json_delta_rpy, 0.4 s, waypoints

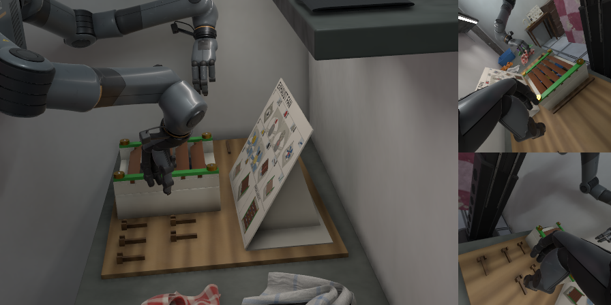R 422 -151 167, 0 2 -100, -48 88 2, 38, tips 17 20 124, 26 74 125, 6 74 125, -13 40 67. L 534 358 228, 0 1 -100, 8 100 1, 38, tips 16 -20 123, 26 -74 125, 6 -74 125, -13 -40 67. Base. Camera 496 -1497 741, 5 93 -36, 100 -8 -5

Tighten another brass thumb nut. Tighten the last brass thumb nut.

{"done": true}
